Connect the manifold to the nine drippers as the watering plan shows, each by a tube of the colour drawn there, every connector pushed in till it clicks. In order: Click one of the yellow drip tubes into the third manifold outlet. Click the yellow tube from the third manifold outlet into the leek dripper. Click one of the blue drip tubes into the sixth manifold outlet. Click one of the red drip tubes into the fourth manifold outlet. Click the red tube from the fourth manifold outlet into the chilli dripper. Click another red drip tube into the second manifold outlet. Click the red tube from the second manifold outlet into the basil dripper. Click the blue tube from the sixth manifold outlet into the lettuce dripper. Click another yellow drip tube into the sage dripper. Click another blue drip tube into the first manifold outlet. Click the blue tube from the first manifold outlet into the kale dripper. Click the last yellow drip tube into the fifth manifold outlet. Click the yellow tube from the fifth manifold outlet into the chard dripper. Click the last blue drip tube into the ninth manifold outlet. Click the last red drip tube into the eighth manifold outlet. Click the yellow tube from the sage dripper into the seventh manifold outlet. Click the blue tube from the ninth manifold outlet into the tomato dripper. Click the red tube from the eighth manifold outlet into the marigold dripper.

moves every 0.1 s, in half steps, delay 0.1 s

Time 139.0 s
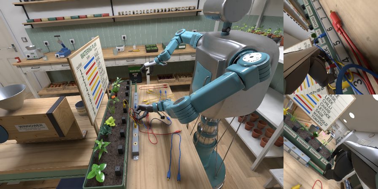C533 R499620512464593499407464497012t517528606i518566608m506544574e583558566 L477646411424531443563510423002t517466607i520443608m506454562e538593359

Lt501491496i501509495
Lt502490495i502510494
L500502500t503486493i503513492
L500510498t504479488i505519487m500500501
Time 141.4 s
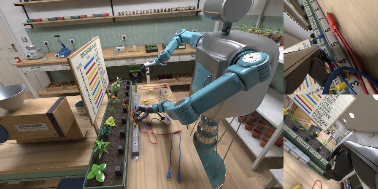C533 R499619512464593499407464497012t517528606i518566608m506544574e583558566 L477648411424531443563511423000t516464606i518443608m506455563e539595360

hold
Li506525481
Lt505477485i505522484m500500501
Lt503487493i502512492m500501505
Lt502499499i500500498m500499508
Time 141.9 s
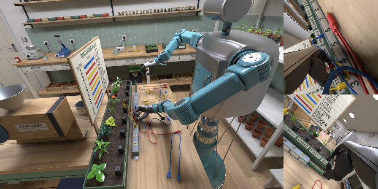C533 R499619512464593499407464497012t517528606i518566608m506544574e583558566 L477648411424531443563511423000t516464606i519443608m506455563e539595360

Lt501503500i497496499m500501509
Lt501503500i494496499m500501507
Lt501501500
L500498500494502502500t501505500i497495500
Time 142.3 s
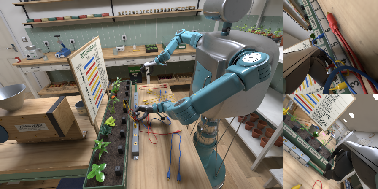C533 R499620512464593499407464497012t517528606i518566608m506544574e583558566 L477648411424531443563511423004t517467606i518439608m506457574e539595360

L500492500486502503500t501504500i498494500
L502486502482504503500t500502500i498495500
L502484500480504501500
L502488500484502499500
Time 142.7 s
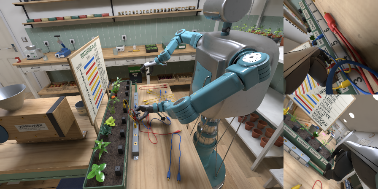C533 R499620512464593499407464497012t517528606i518566608m506544574e583558566 L477646411422524442561504421010t518471606i517434608m507457574e538594360

hold
Li499501500
hold
Li499502500
hold
Li499502500
L498500500
